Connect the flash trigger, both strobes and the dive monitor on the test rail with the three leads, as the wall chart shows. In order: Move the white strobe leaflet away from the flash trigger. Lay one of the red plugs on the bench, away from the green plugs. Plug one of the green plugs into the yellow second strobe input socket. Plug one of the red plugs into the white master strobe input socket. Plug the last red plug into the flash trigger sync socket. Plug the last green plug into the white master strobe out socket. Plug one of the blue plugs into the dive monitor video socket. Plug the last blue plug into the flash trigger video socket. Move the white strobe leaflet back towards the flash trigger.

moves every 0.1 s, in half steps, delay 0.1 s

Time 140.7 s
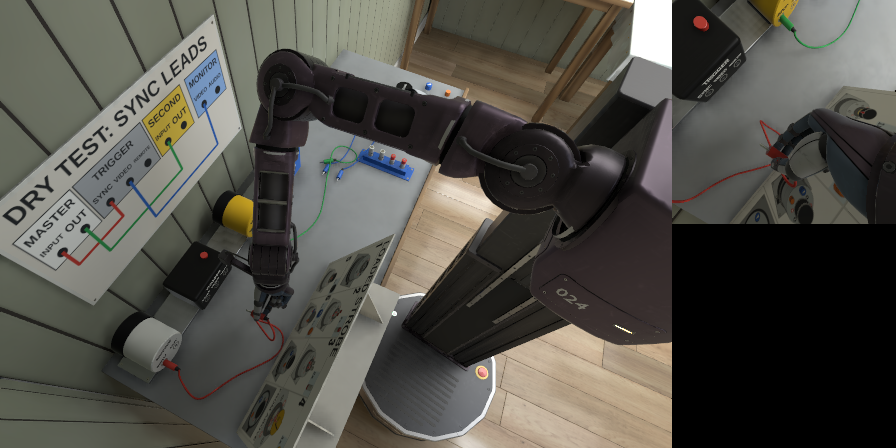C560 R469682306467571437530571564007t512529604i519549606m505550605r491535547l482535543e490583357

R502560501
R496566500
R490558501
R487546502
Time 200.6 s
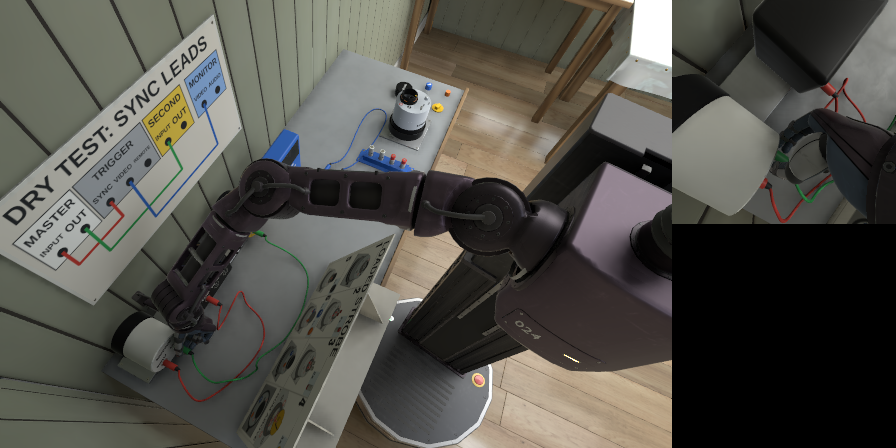C560 R428700292467571438534571562019t511523604i520555605m506555605r492536549l482534543e481615336

Rt501500500l500499505
Rr500500503
Rr500500502
Rr500500502
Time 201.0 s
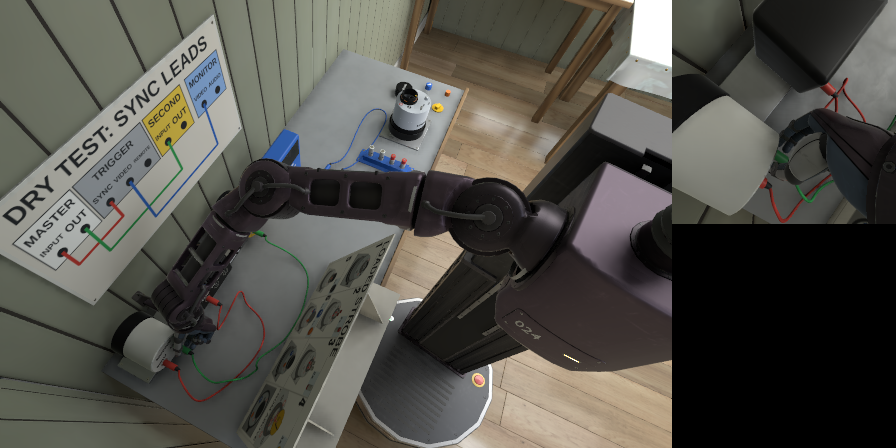C560 R428700292467571438534571562020t512523604i520556605m505556605r492534554l482532549e481615336

R504498497500502500500l500500501
R510498494496508491500
R516500491493512484500
R519502490492514482500
R520500488490516481500
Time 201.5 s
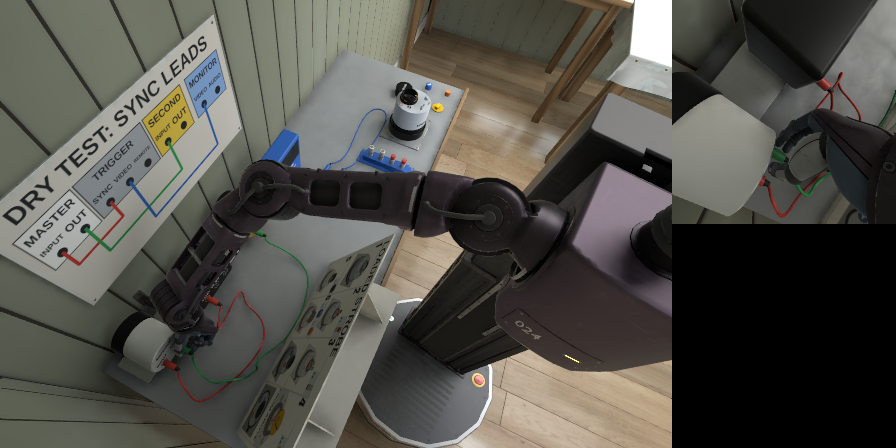C560 R430701291468571437542570558020t512523604i520556605m505556605r492534555l482532550e481615335

R520498488490518481500
R517500489491516484500
R513500493494510490500
hold
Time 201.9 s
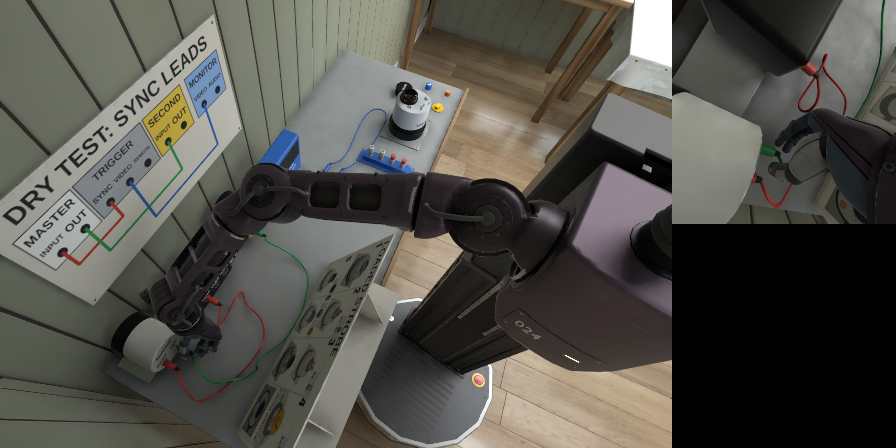C560 R433701289470571436558567546020t512523604i520556605m505556605r492534555l482532550e481617334

hold
Rt500505500i500495500m500496500
hold
Ri500494500m500496500
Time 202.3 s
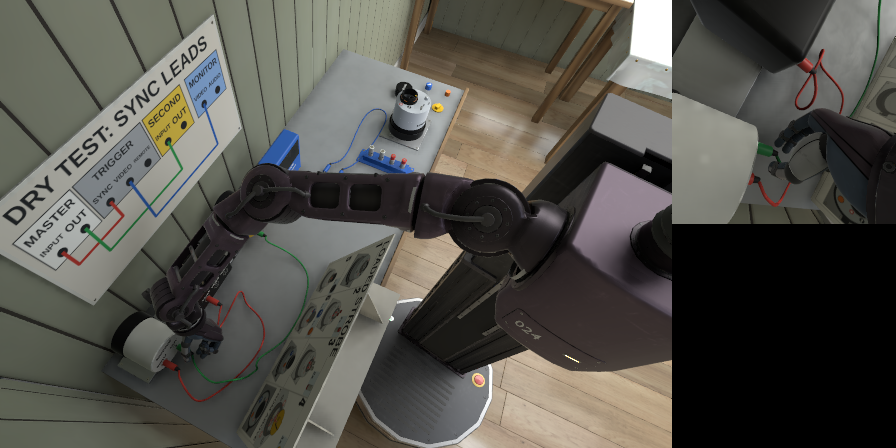C560 R434701288470571436559567546016t512525604i520554606m505554605r492534555l482532550e481617335

Rt500504500i500494500m500496500
Rt500504500i500494500m500496500
Rt500505500i500494500m500496500
Rt500505500i500494499m500495500
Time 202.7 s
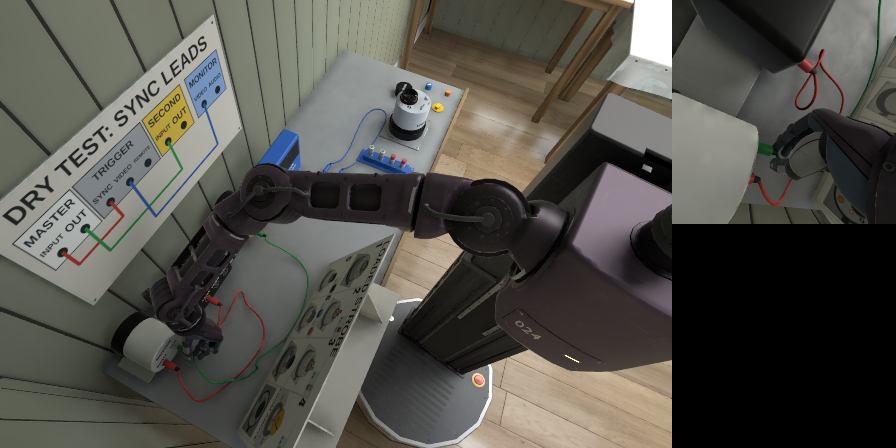C560 R434701288470571436559567546007t512529605i520547606m505549605r492534555l482532550e481617335

Rt500506499i499499499m500495500
Rt500507499m500495500
Rt500508499m500495500
Rt500503499m500495500
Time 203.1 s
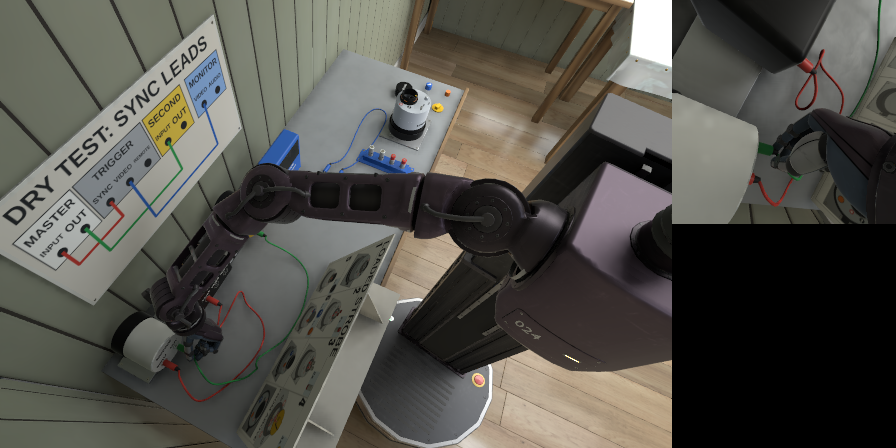C560 R434701289470571436559567546002t512531605i520548606m505544606r492534555l482532550e481617335

Rt501502499m500494499
Rt501511497i499495499m500496498
Rt502517495i499493498m499495497r500500497l501501498
hold
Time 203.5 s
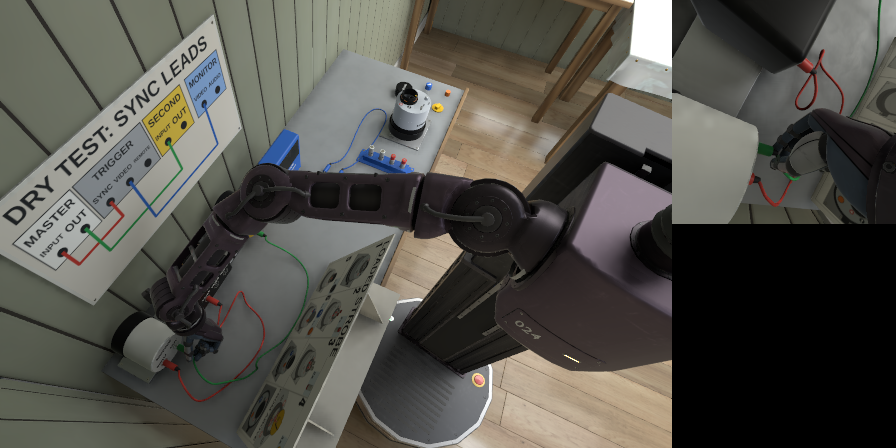C560 R434701289470571436559567546002t512530606i520547606m506542606r492534555l482532550e481617335

hold
Rt502516495r500500498l501500498
Ri499493497m500493496r500500498
Rt502517494r500500498l500500498
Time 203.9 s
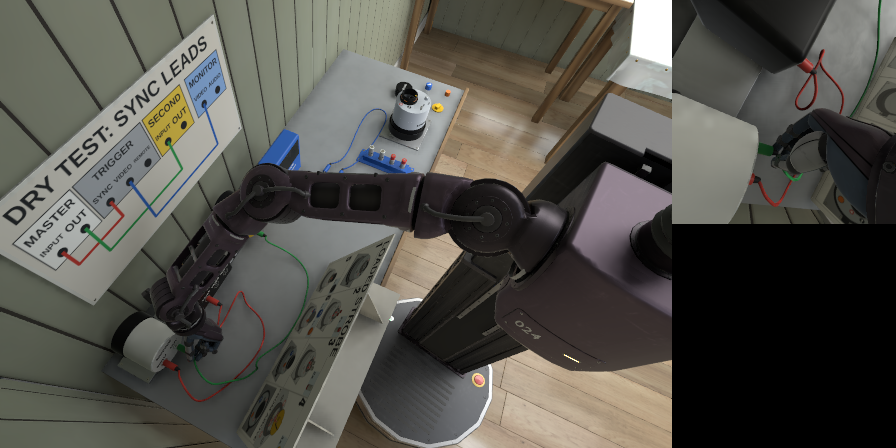C560 R434701289470571436559567546001t512531606i520546606m505543606r492534552l483533547e481617335

Rr500500498l500500498
Rt502517494r500500498
Rt502518494r500500498l500500498
Ri497492497m498492495r500501498
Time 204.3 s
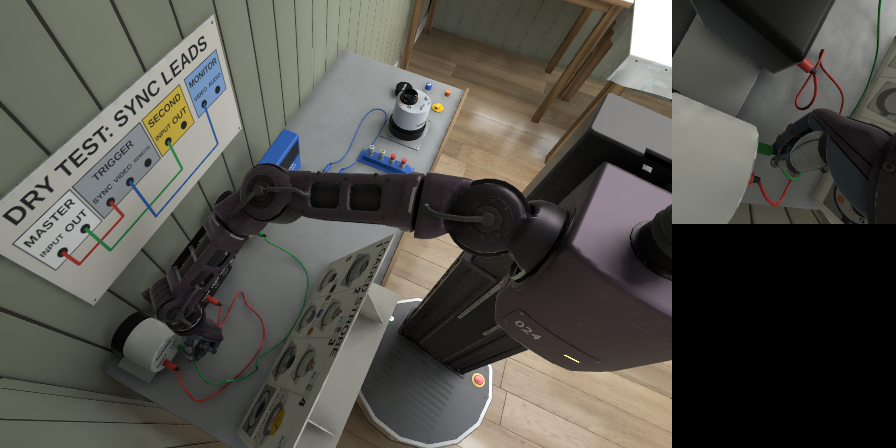C560 R434701288470571436559567546001t512532605i521546605m507544606r492534550l482533545e481617335

Rt502518493m498491495l500501499
Rt502519493l500501499
Ri498491497r500501499
R501496498m498490495l500501499
R501494498t502520493
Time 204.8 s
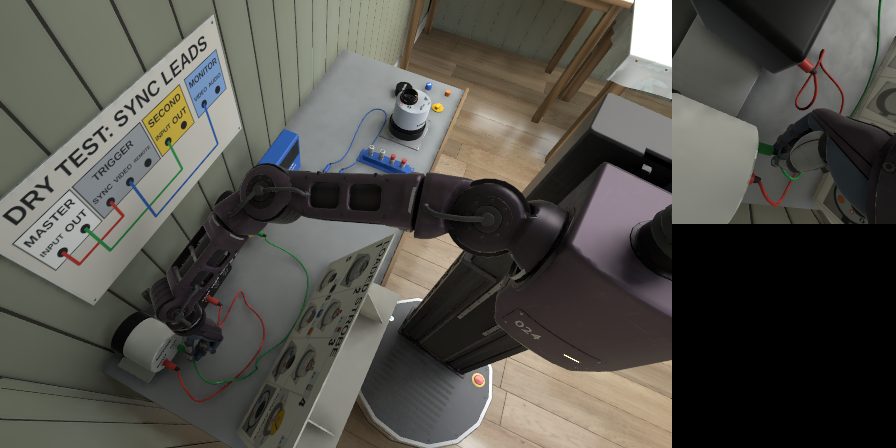C560 R434701288470571436559567546000t512532605i520547606m507544606r492535548l482534543e481617335

R498492499t502520492i498490496r499501499
R496494500t502521491m498489494
R492496502t503522491i498489496
R487498507500500500500t504524489i497488495m499488493
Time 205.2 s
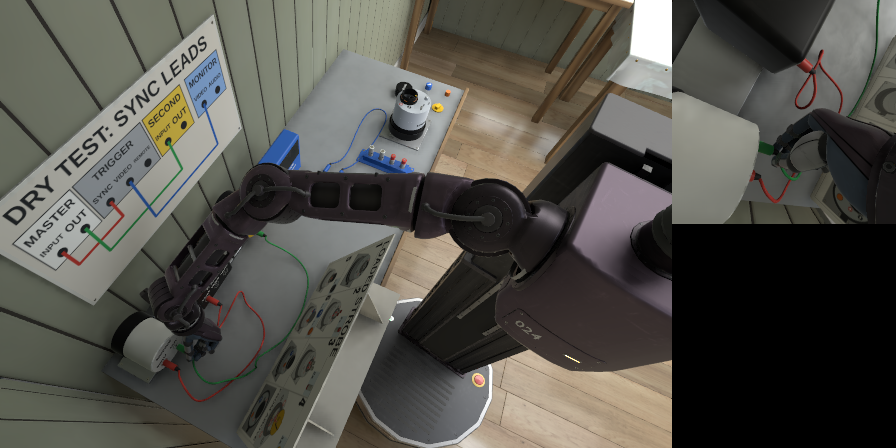C560 R433700288470571436559567546000t511533605i520546606m505544606r491536547l482535543e481616334

R486498508t505526488m502488493
R485498510i497487494m501487493
R483498511
R479498513
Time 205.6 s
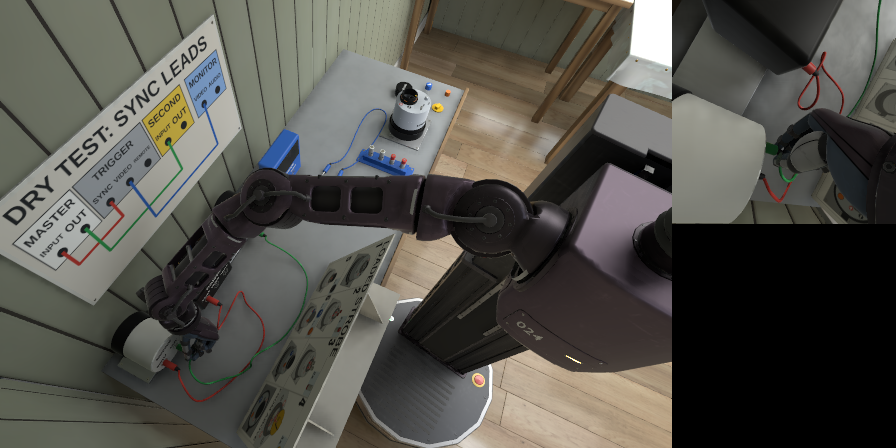C560 R432700289471571436559566546000t510534605i520547606m504543606r491536547l482535543e481617333

R476496514i497487495
R477496513
R479494513
hold
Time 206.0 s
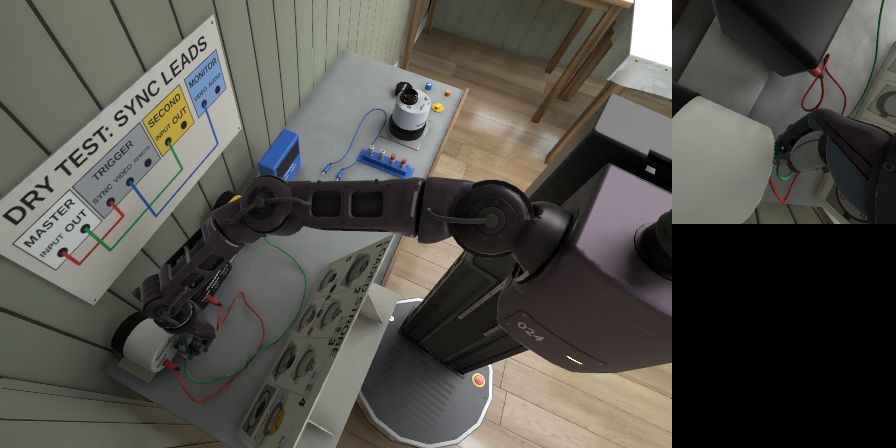C560 R430700289472571435560566546000t511536604i520548606m505544606r491536547l482535543e481619330

hold
R490496510
R498496508
R504496505
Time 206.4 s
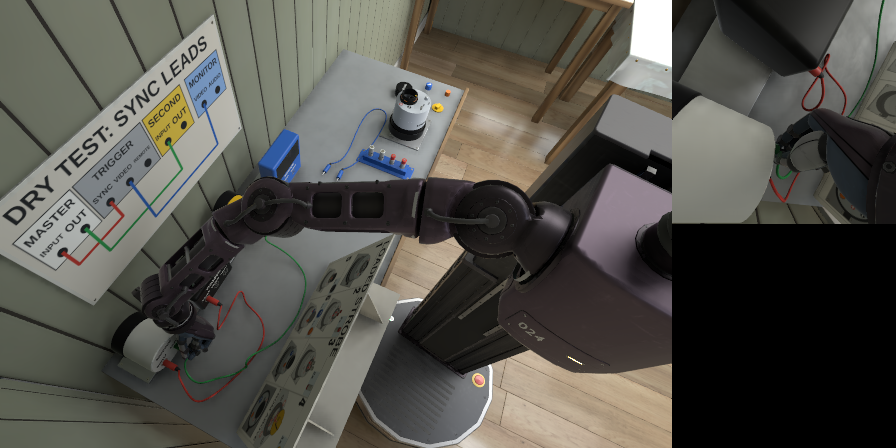C560 R430700289471571436560566546000t512536604i520548606m505544606r491536547l482535543e481619331

R508496502t504522490
R508496502t503513494i498492496m500494495r500500501l500500501
Rt501497499i499502499m500505498r500498505l501498505
Rt501486500i501510500m500513499r500499505l501498504
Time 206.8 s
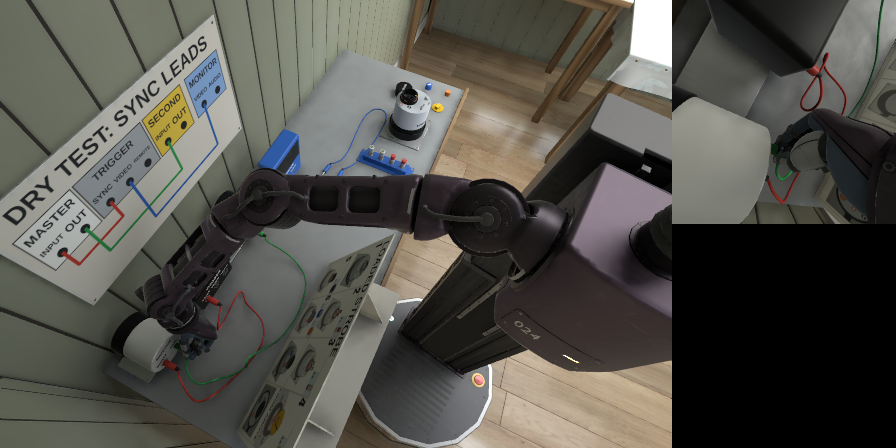C560 R431700289470571436559566545000t512537604i521547606m505543606r491536547l482535543e480617333

Rt500483501i500510500m500514500r500498507l501498506
Rt499484500i500509499m500513500
Rt500494500i499503499m500505500l500500502
Rt500499500m500501500l500500501
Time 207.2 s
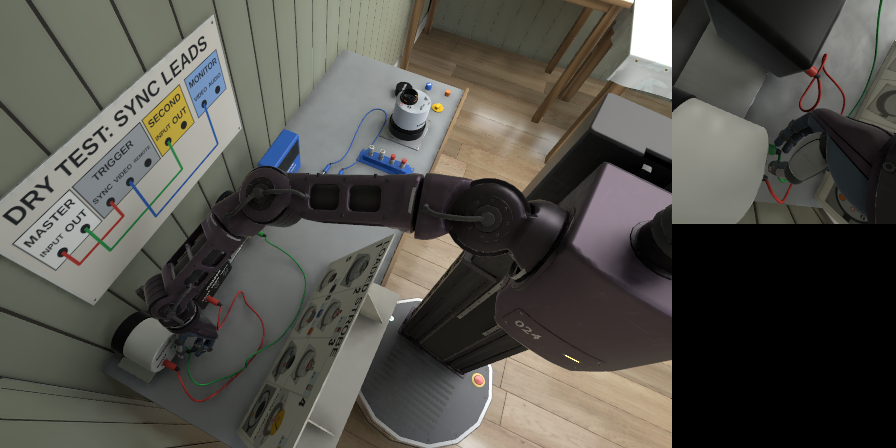C560 R431700289470571436559567545023t513522604i520557606m505557605r491534554l482532549e481617334

Rm500498500
hold
Rm500499500
hold
R502496501
R512486507
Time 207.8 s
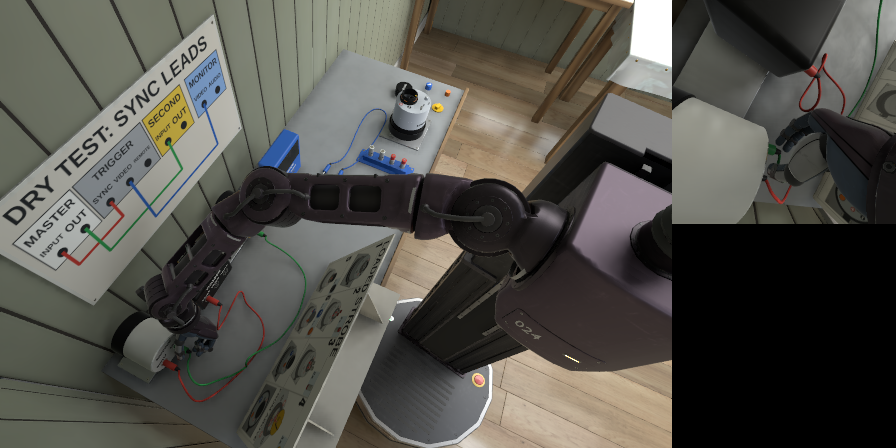C560 R431700289470571436559566546024t513521604i520558605m505557605r491533555l482532550e481617333

R527476513501496503500
R541478509506490510500
R553486495509484516500
R562490484510480519500
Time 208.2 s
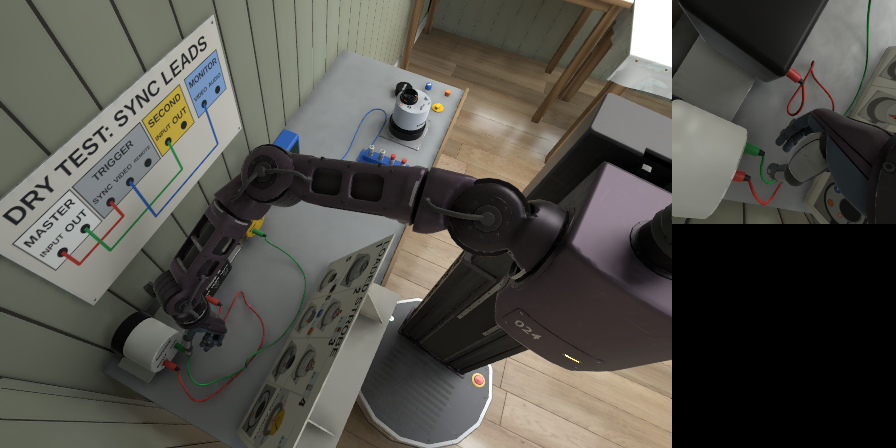C560 R437696291469571437553568550024t513521604i520558605m505557605r491533555l482532550e481612340

R562494479510480519500
R555496480508482518500
R544498483507484516500
R529498489506488510500
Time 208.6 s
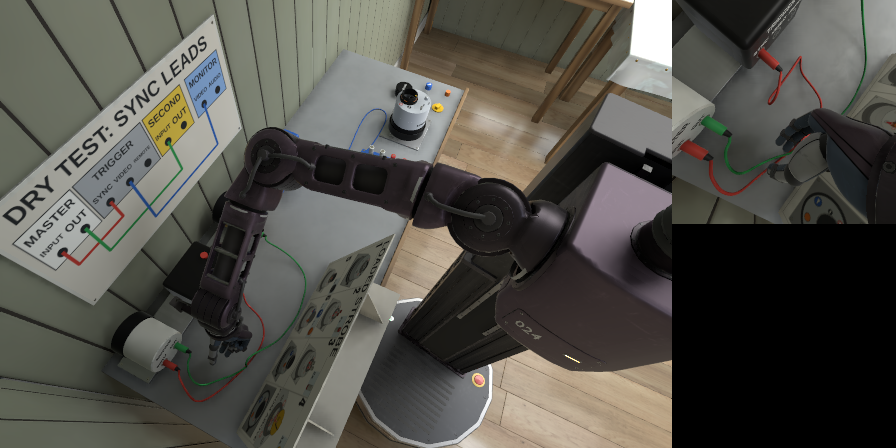C560 R449695287468571437536571561024t513521604i520558605m505557605r491533555l482532550e482608345

R517498494503494506500
R509498496
hold
hold
